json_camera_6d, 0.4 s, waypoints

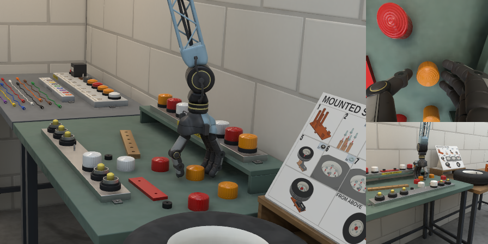R 35 140 1813, -5 97 24, 90 -6 43, 70, tips 0 -48 176, 30 45 178, 0 45 178, -30 45 178. Camera 1448, 5 -97 -24
{"arm": {"position": [0.035, 0.140, 1.813], "rotation": [-0.428, -0.236, 0.872, 0.902, -0.060, 0.427], "gripper": 0.070, "thumb": [0.000, -0.048, 0.176], "index": [0.030, 0.045, 0.178], "middle": [0.000, 0.045, 0.178], "ring": [-0.030, 0.045, 0.178]}}

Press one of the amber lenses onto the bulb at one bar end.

{"arm": {"position": [0.035, 0.140, 1.813], "rotation": [-0.418, -0.237, 0.877, 0.907, -0.057, 0.417], "gripper": 0.048, "thumb": [0.000, -0.035, 0.176], "index": [0.030, 0.033, 0.178], "middle": [0.000, 0.033, 0.178], "ring": [-0.030, 0.032, 0.178]}}
